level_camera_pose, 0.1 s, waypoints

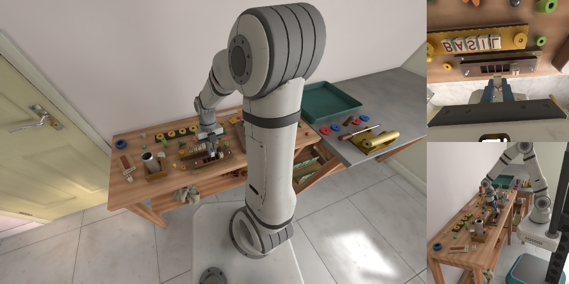R -6 560 380, 11 94 -32, 94 1 35, 16. Base. Camera 647, 0 79 61, 100 0 0
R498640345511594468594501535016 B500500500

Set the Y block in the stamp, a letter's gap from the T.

R499643345512594469592501538010 B501500500
